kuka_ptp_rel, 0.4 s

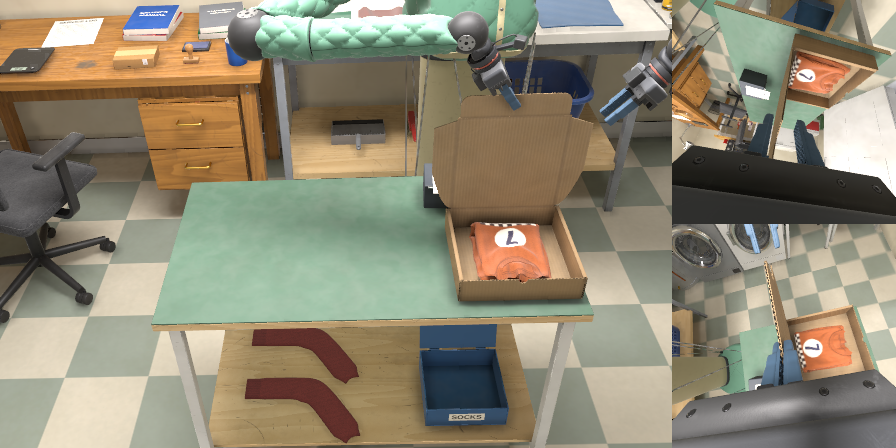R joints 82 44 -81 123 -86 62 -13, 627 4 365, 0 57 -82, 100 0 0, 2. L joints 72 70 -76 123 -69 58 -45, 627 225 326, 0 -67 -74, 100 0 0, 30. Torso joints 791. Base. Camera 2058 -354 1165, -78 -3 -62, -1 100 -4

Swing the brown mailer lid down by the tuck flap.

R: PTP_REL {A1 -0.60, A2 -0.76, A3 0.72, A4 -2.77, A5 6.13, A6 2.00, A7 -1.44}
R: GRIP(0.0)
